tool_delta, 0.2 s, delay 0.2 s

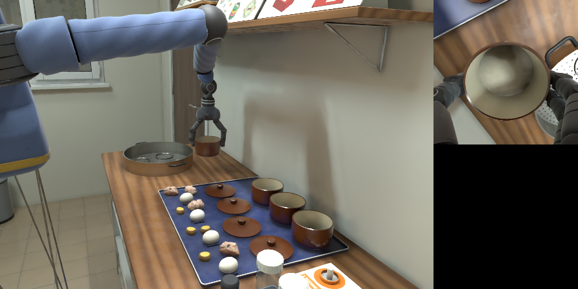R -35 440 1475, 0 100 0, -99 0 11, 117, tips 0 -70 177, 15 69 178, -15 69 179. Base. Camera 599, 0 29 96, 100 -2 0

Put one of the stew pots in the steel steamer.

R440585499500500500485t500521501i500481501m500483501 B500500500
